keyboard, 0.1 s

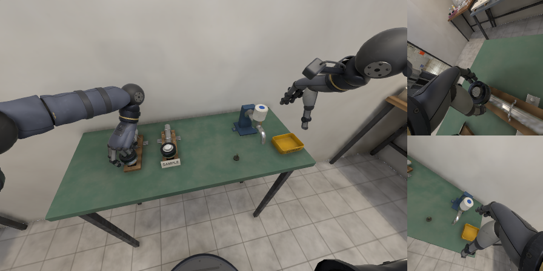R 270 285 372, 0 100 0, -12 0 99, 96, tips 15 -12 123, 21 106 124, 4 106 125, -13 107 122, -28 104 102. L -285 464 352, 1 100 0, 41 0 91, 66, tips 15 -6 124, 24 -87 125, 6 -87 125, -10 -40 61, -22 -40 55. Base. Camera 1389, 0 72 70, 100 0 0

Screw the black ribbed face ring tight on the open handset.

L> q7 x1
